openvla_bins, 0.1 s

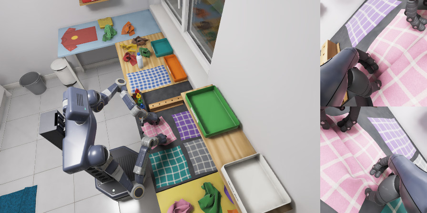R 1 276 1418, 6 56 83, 72 -60 35, 33, tips 16 25 123, 23 73 125, 6 74 123, -10 40 63, -21 40 57. L -50 143 1513, 7 56 83, -98 17 -3, 23, tips 15 -30 124, 23 -69 126, 6 -67 125, -10 -41 61, -21 -40 55. Base. Camera 1338, -6 -56 -82

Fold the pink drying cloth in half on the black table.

128 128 128 128 128 128 180 128 126 128 128 128 128 128 128 128 128 128 128 128 128 128 128 128 128 128 128 128 61 128 128 128 128 128 128 128 128 128 128 128 128 128 128 128 128 128 128
